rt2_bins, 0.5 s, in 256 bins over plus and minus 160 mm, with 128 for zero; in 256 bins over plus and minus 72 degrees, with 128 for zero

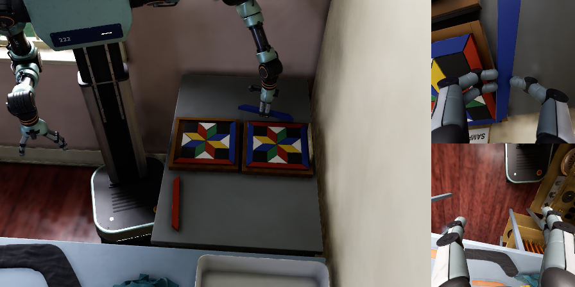R 261 -243 170, 0 0 -100, 0 100 0, 126, tips 0 -75 146, 12 74 147, -12 74 147. L 179 643 60, -1 1 -100, -84 54 1, 18, tips 0 19 130, 12 -16 131, -12 -16 130. Base. Camera 1434 125 1402, -64 15 -75, 24 97 -1

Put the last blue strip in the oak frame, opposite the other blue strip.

0 129 128 128 128 128 128 0 128 128 128 128 128 128 128 128 128 137 24 130 128 128 84 249 128 128 128 128 128 128 128 128 128 128 128 128
